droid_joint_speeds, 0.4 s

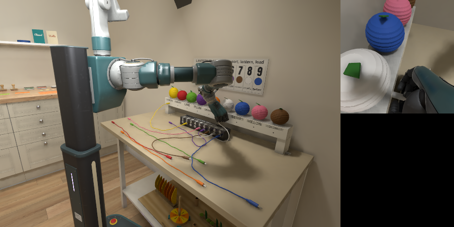R joints 97 61 -116 94 -119 78 -13, 580 -406 94, 52 5 -85, -38 -88 -29, 13, tips 18 27 107, 17 66 108, 6 43 74, -10 40 66, -22 39 60. Torso joints 701. Base. Camera -493 -642 442, 84 47 -29, 49 -87 2

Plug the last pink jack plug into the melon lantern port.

[0.19, 0.16, 0.07, 0.25, 0.04, 0.22, -0.09, 0.87, 0.000, 0.000, 0.000, 0.000, 0.000, 0.000, 0.000, 0.000, 0.000, 0.000, 0.000, 0.000, 0.000, 0.000, 0.000, 0.000, -0.001, 0.000, 0.000]
